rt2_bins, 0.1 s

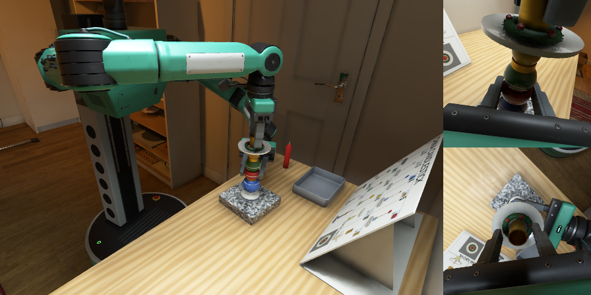R 673 -100 231, -1 0 -100, -62 79 0, 50. L 673 -101 118, 25 -92 -30, -97 -26 0, 45. Base. Camera 911 -691 541, -44 76 -48, 86 51 2

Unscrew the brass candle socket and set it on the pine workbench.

0 128 128 128 128 128 86 140 128 128 128 128 128 128 174 128 128 128
